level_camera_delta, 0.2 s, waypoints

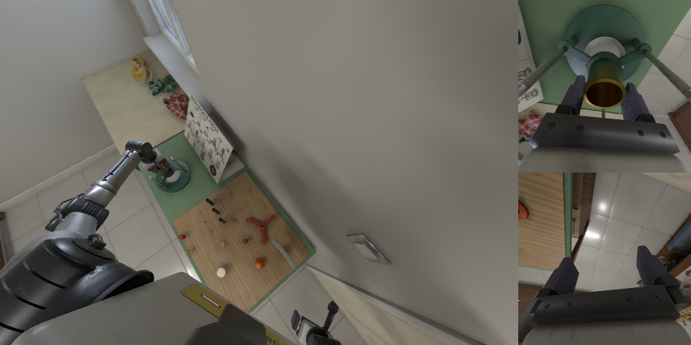R 172 757 -269, 0 100 0, 89 0 -46, 94. L -506 814 364, 0 100 0, -76 0 -66, 58. Base. Head 27 68. Camera 960, 0 93 38, 100 0 0

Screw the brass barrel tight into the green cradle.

R500500500 L499500499500512500511 B500500500
